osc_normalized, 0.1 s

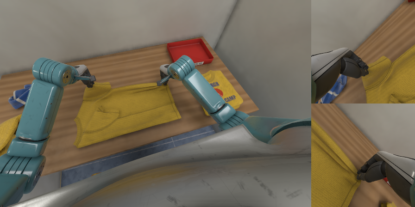R 505 -194 40, 0 0 -100, 100 0 0, 0, tips 15 38 126, 22 50 126, 5 48 125. L 550 154 103, 1 0 -100, -100 6 -1, 0, tips 15 -43 124, 23 -53 126, 5 -42 123. Base. Head -18 61. Camera 123 -20 565, 45 -15 -88, -31 -95 0

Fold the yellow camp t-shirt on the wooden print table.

[0.000, 0.000, 0.000, 0.000, 0.000, 0.000, 1.00, 0.000, 0.000, 0.000, 0.000, 0.000, 0.000, 0.000, 0.000, 0.000, -0.006, 0.002, 0.004, 0.000, 0.000, 0.000, 1.00, 0.000, 0.000, 0.000, 0.000, 0.000, 0.000, 0.000, 0.000, 0.000, 0.000, 0.000, 0.000, 0.000, 0.000]
